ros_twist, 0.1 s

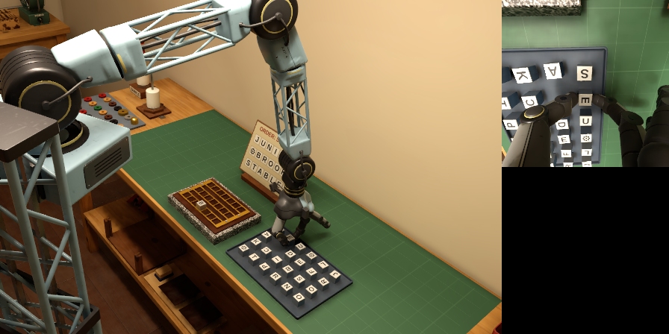R 575 -372 35, 4 -2 -100, 88 -48 4, 21, tips 0 -24 176, 30 123 159, 0 21 178, -30 123 159. Camera -579 -743 1094, 76 34 -56, 44 -90 5

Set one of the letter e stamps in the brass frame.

twist: {linear: {x: 0.000, y: 0.000, z: 0.000}, angular: {x: 0.00, y: 0.00, z: 0.00}}
gripper: {position: 0.005}
thumb: {thumb_x: 0.000, thumb_y: 0.000, thumb_z: 0.000}
index: {index_x: 0.000, index_y: -0.030, index_z: 0.021}
middle: {middle_x: 0.000, middle_y: -0.013, middle_z: 0.006}
ring: {ring_x: 0.000, ring_y: -0.030, ring_z: 0.021}
